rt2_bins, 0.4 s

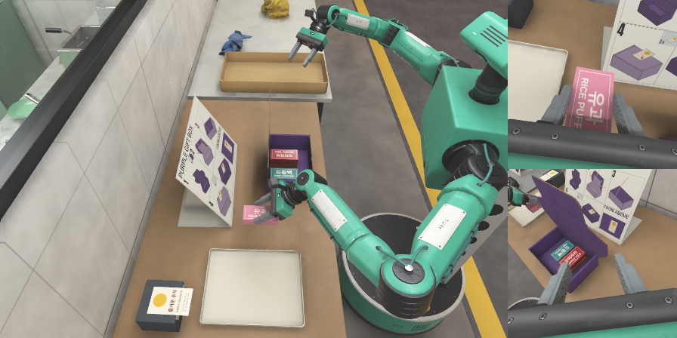R 627 -237 1127, 39 72 -58, 88 -47 0, 60. L 638 344 917, 72 15 -68, 21 -98 1, 56. Base. Camera 479 960 1801, 18 -66 -73, -97 -25 -1

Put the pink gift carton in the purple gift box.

0 128 128 128 128 128 128 116 84 69 129 129 129 128 141 128 128 128
